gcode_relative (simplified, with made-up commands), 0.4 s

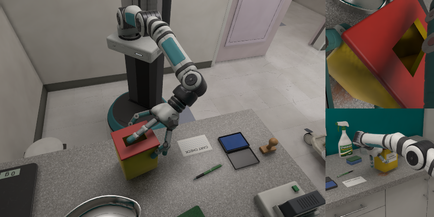R 707 506 130, 74 -33 -58, -47 -88 -11, 107, tips 0 -65 146, 95 -31 143, 33 48 146, -36 49 147, -100 -33 140. Camera 1006 710 680, -62 -29 -73, -47 88 4

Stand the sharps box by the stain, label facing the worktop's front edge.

G91 G1 X0.9 Y2.2 Z-18.5 A0.5 B0.0 C-2.1 S91.8
M100 (thumb) -1.0 0.6 -0.7
M100 (middle) 1.1 -0.1 0.0
